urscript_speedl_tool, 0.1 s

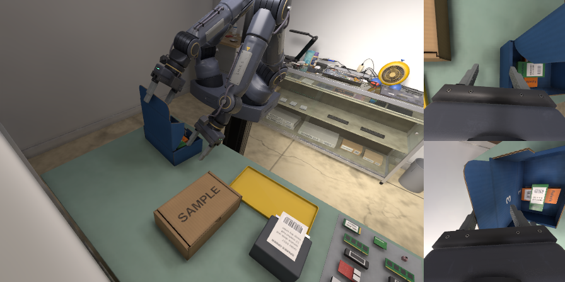R -166 354 630, -44 81 -39, 60 58 54, 70. L -15 507 560, -48 86 -17, -63 -20 75, 70. Base. Camera 1405, 6 63 77, 100 -10 0

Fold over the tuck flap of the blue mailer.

speedl(in_tool([0.000, 0.000, 0.000, 0.00, 0.00, 0.00]), a=5) # right
rq_move(184) # right
speedl(in_tool([0.000, 0.000, 0.000, 0.00, 0.00, 0.00]), a=5) # left
rq_move(93) # left
set_base([0.000, 0.000, 0.00])
